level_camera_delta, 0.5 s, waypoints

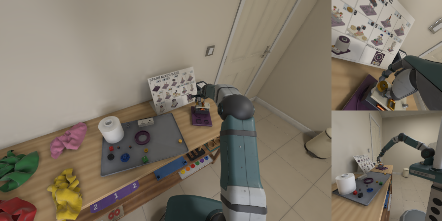R 245 651 723, -1 100 2, 11 -2 99, 1, tips 4 35 124, 27 59 126, 6 44 71. Base. Camera 780, 0 71 70, 100 0 0

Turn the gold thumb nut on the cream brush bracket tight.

R500500500500500500499t515508496i491493496m500500500 B500500500
